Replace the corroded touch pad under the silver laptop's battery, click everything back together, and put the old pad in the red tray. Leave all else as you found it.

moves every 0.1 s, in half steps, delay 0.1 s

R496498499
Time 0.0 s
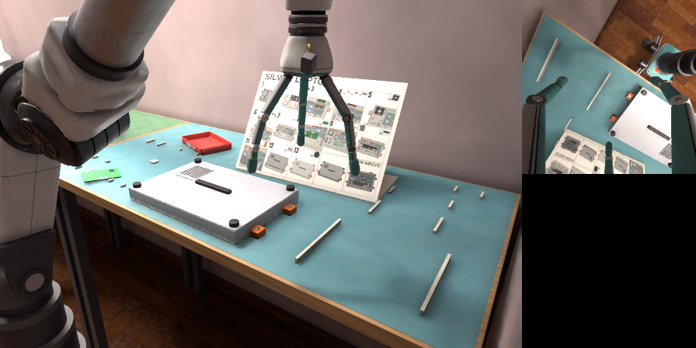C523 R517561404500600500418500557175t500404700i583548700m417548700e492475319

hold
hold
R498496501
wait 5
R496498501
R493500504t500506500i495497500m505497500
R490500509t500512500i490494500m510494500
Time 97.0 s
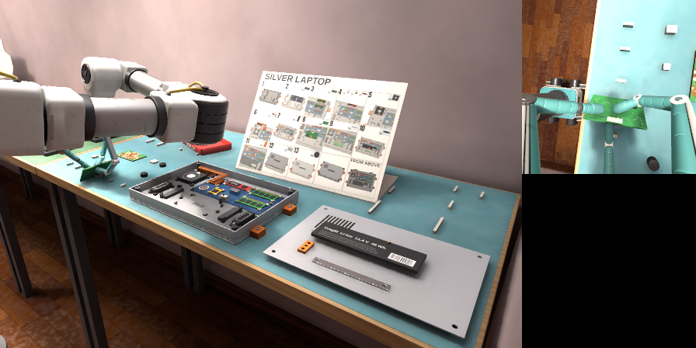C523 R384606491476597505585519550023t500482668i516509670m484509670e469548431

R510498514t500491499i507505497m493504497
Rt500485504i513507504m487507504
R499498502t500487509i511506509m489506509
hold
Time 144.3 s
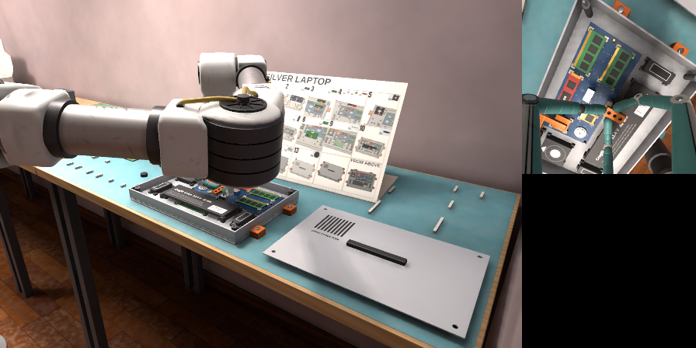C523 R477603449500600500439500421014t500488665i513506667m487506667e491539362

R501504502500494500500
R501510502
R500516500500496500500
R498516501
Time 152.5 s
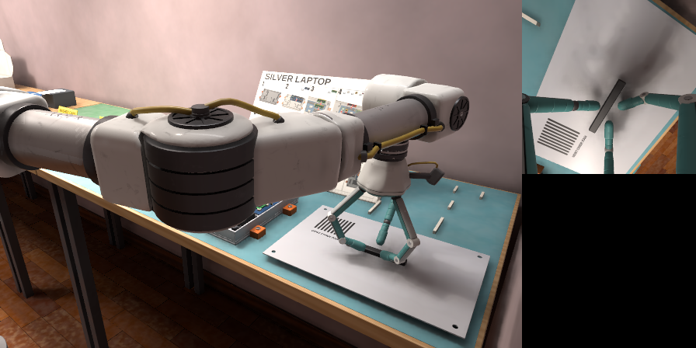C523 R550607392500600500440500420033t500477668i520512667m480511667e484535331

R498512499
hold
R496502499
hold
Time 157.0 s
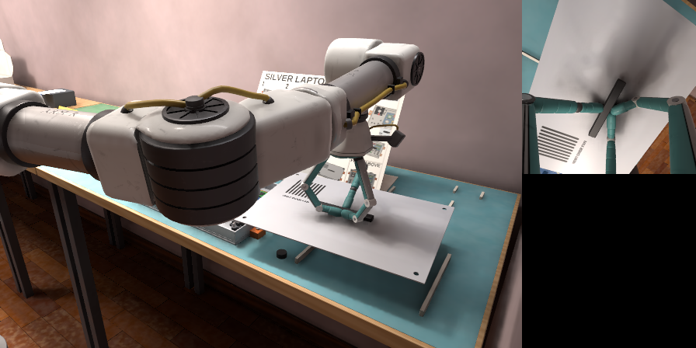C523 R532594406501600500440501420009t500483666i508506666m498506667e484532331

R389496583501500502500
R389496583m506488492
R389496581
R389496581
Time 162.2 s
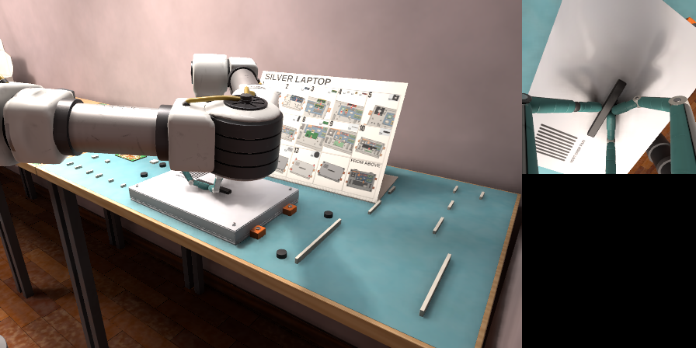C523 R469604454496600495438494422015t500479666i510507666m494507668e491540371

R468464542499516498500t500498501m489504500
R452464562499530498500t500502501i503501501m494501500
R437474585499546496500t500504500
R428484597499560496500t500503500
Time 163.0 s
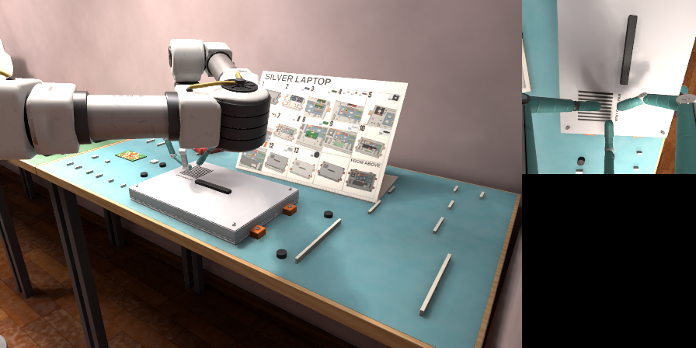C523 R451597479498600496407497463030t500478667i518511668m481511668e485538404

R422498603503576495500
R422500603503576495500
R423502601503572497500
R428510595503566497500
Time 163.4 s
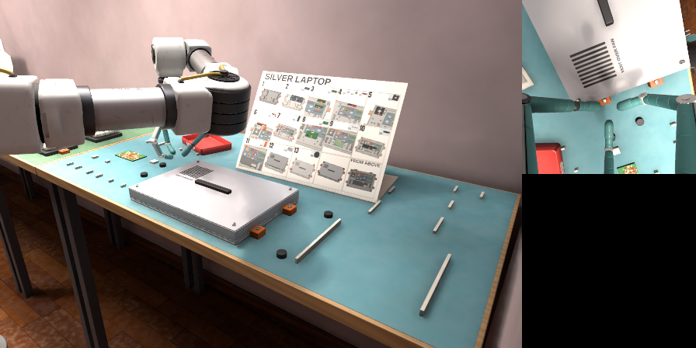C523 R438597498499600498400499508030t500479667i518511668m481511668e476538423

R439526582503552497500
R451542565504536499500
R466550544
R480548526
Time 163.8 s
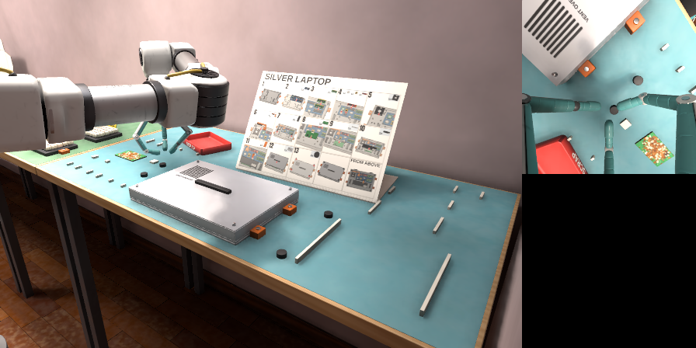C523 R428603512500600499407500536030t500479667i518511668m481511668e467541434

R488536511
R495522503
hold
hold
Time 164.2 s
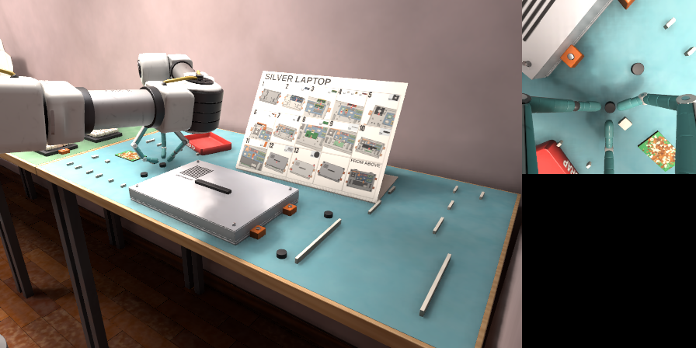C523 R426609514500600500407500538030t500479667i518511668m481511668e466544435

hold
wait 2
R496504499
R494508500
R494514500
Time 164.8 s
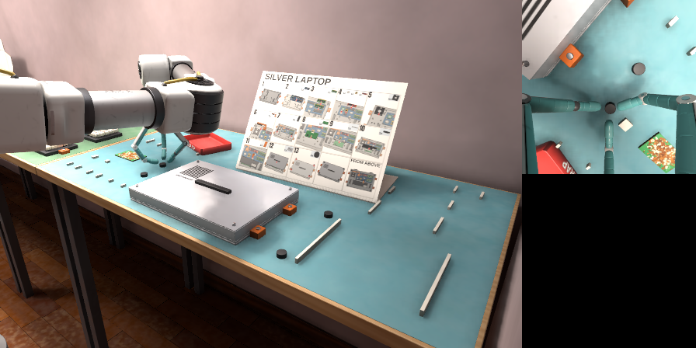C523 R426610514500600500407500538030t500479667i518511668m481511668e466544435

R494516500
R496516499
R498512501
R498506501
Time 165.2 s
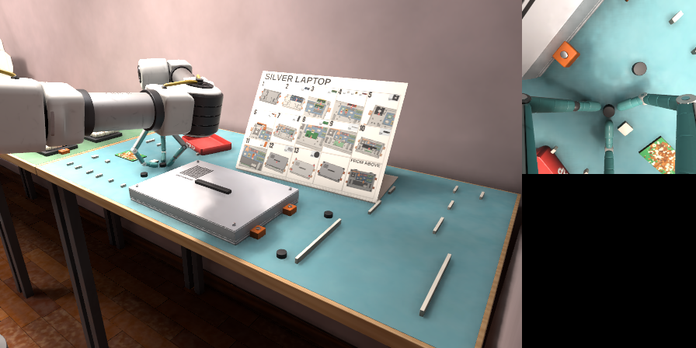C523 R426613514500600500407500538030t500479667i518511668m481511668e466545435

hold
hold
Rt500504501i496497500m504497500
hold
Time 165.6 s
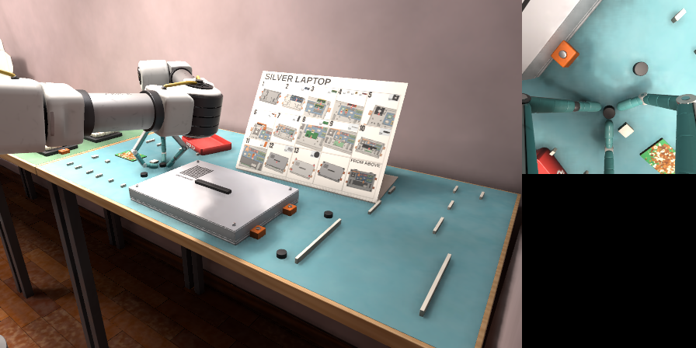C523 R426613514500600500407500538028t500479667i518510668m482510668e466545435

Rt500504501i496497500m504498500
Rt500504501i495498500m505498500
Rt500504501i495498500m505498500
Rt500504501i495498500m504497500
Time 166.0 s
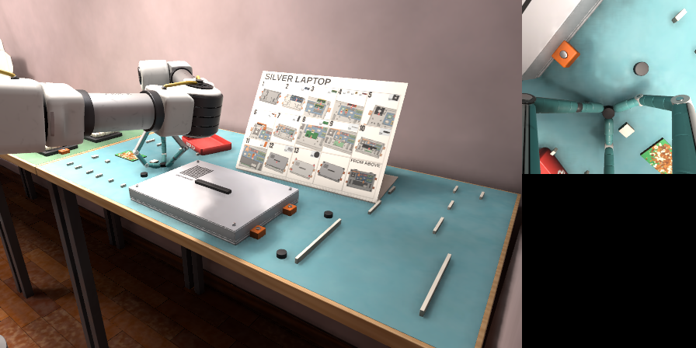C523 R426613514500600500407500538017t500484667i512507668m487507668e466545435

Rt500501499i498499498m502499498
Rt500504497i495497496m505497496
Rt500506496i492495494m508496494
hold
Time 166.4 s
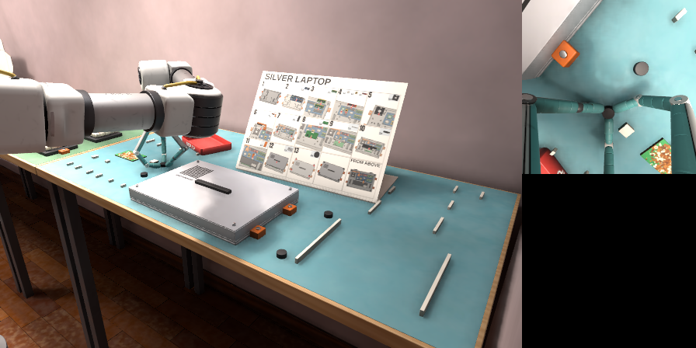C523 R426613514500600500407500538015t500485666i511507667m488507667e465546435

Rm508496496
hold
hold
hold
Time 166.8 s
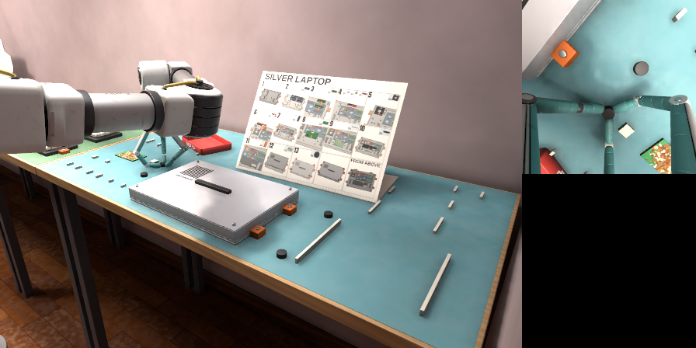C523 R426613514500600500407500538014t500485666i511506666m489507666e465546435

R496498499
R498490499
R499480498
R507458494
R516438490
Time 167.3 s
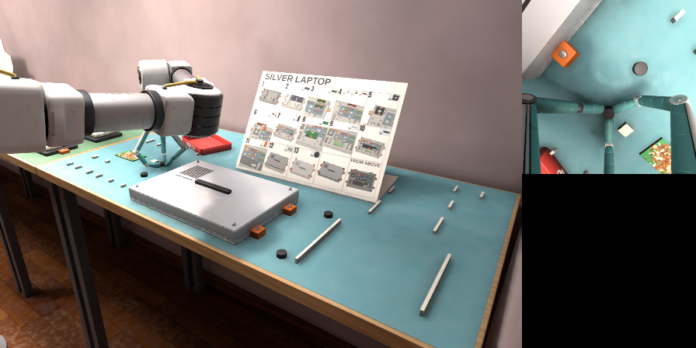C523 R426611514500600500407500538014t500485666i511506666m489507666e466544434

R530428482
R545430474
R566448462
R585470453
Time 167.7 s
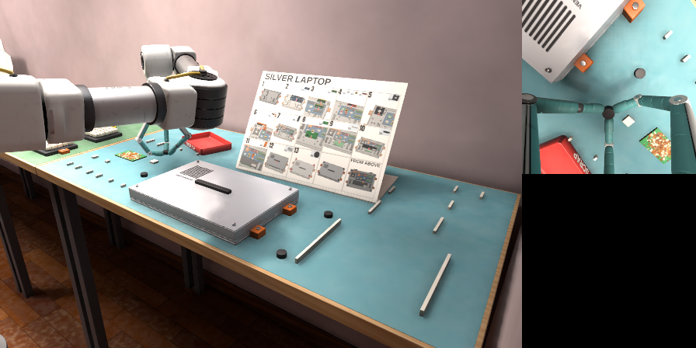C523 R432600511500600500407499537014t500485666i511506666m489507666e471539430

R595488446
R595498446
R579506454
R559512466
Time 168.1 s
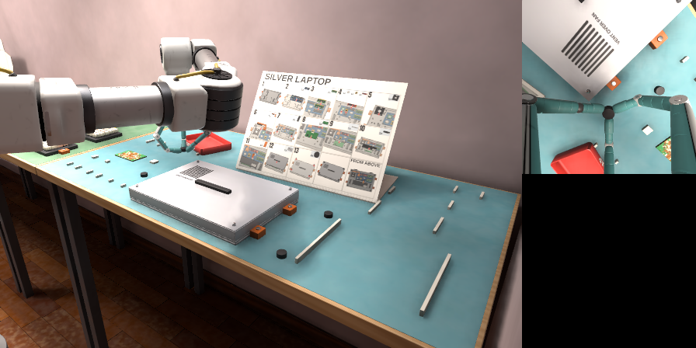C523 R449598502499600500407499538014t500485666i511506666m489507666e479539418

R534514481
R514512490
R501506498
R498502499499500498500
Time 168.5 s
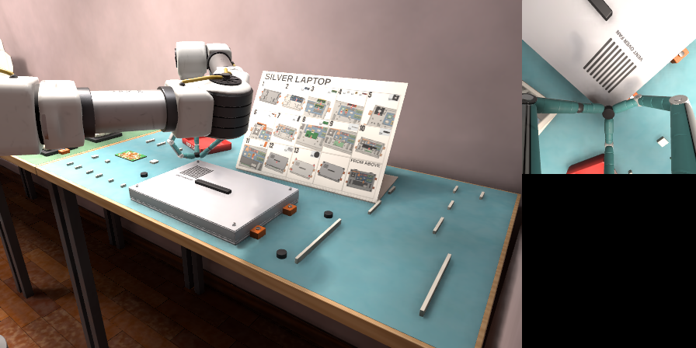C523 R455601499499600500407499538014t500485666i511506666m489507666e481540414

hold
hold
hold
R496500501
R496506501
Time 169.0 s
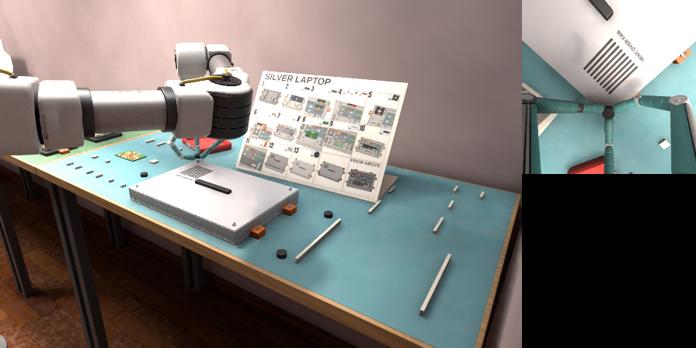C523 R455601499500600500407500538014t500485666i511506666m489507666e481540414

R496512501t500506497m506496497
R496514501
R496512501
R496510499
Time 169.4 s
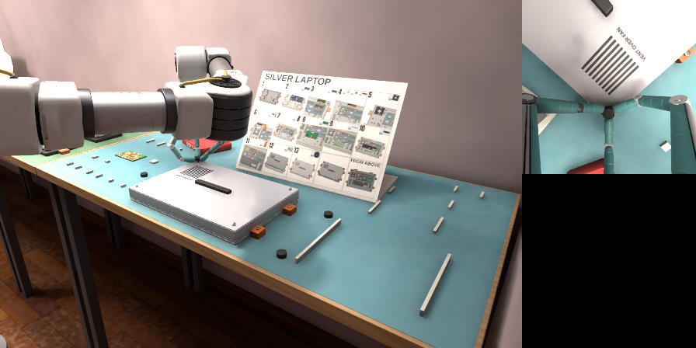C523 R455603499500600500407500538014t500486666i511506666m488506666e480541414

R498506499
hold
hold
R496498499t500504498i495496497m506497497
R495498497t500501499i498499499m502499499
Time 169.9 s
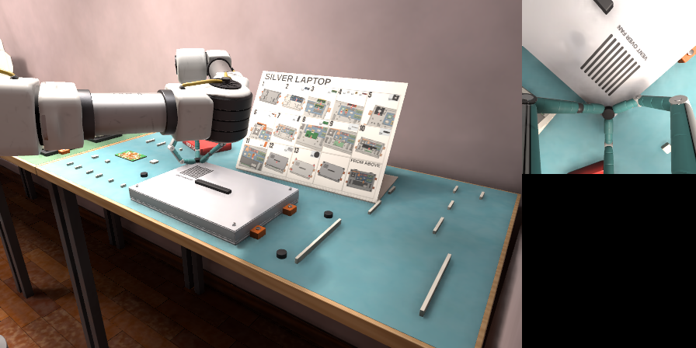C523 R455604499500600500407500538014t500486666i511506666m488506666e480541414

Rt500499500i501500500m499500500
R497496497t500499500i501501500m499501500
Rt500499500i502501500m499501500
Rt500498500i502501500m499501500
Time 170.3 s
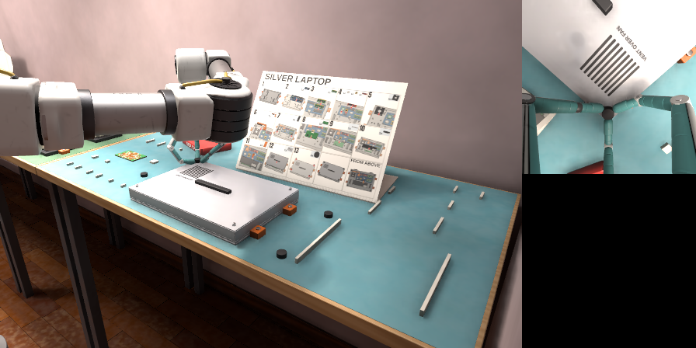C523 R455604499500600500407500538018t500483666i513507667m486507667e481541414

R498496499t500497500i503502500m498502500
R498494499m498502500
R498486499t500499500
R498478501i502501500m498501500
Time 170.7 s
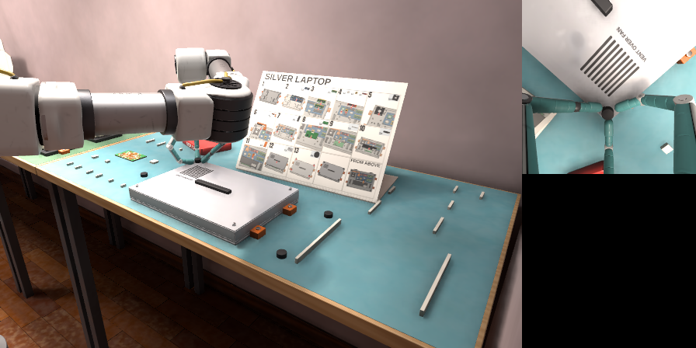C523 R455604498500600500407500538024t500481666i515509667m484509667e481541414

R498476501t500500501
R499480502i502501501m499501501
R499488502t500499502
Rt500499501
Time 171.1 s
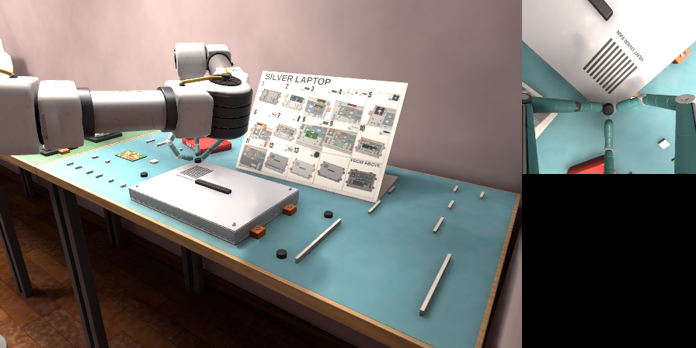C523 R455600499500600500407500538027t500480667i517510667m482510668e481539414

hold
hold
Rt500505500i496497500m505497500
hold
Rt500505500i495497500
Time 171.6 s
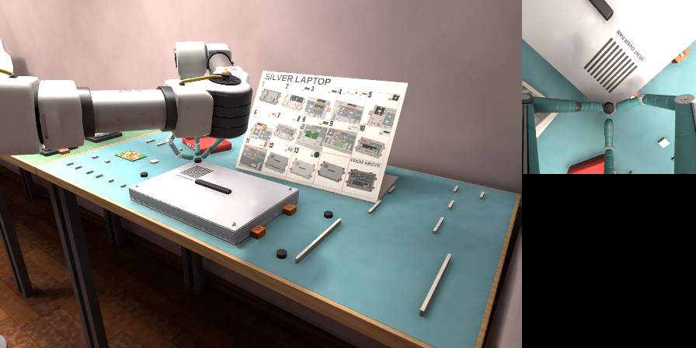C523 R455600499500600500407500538020t500484668i515508668m486508668e481539414

Rt500505500i495498500m505497500
Rt500503498i496498498m504498498
Rt500511493i488493492m513493492
Rt500502499i497498499m503499499
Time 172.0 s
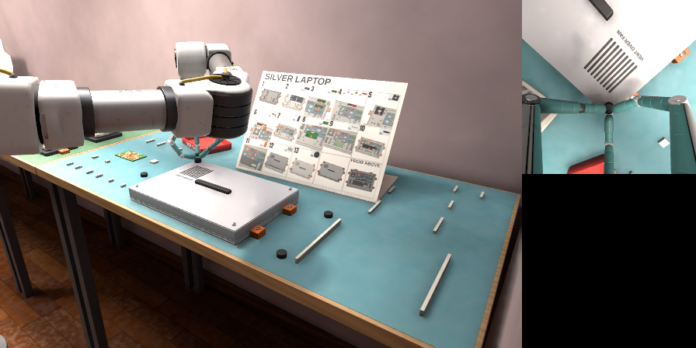C523 R455600499500600500407500538005t500490665i508504665m493504665e481539414

Rt500507497i492496496m508495496
Rt500496504i504503504m496502504
R496502499
R496508499
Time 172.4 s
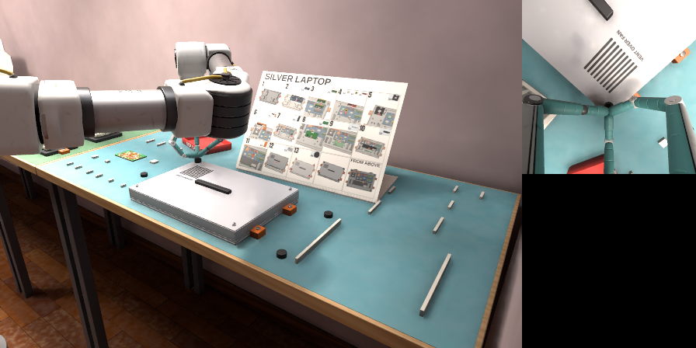C523 R455600499500600500407500538005t500490667i508504667m492504667e481539414

R496514499i501501501
R496516499
R496520499
R498526499
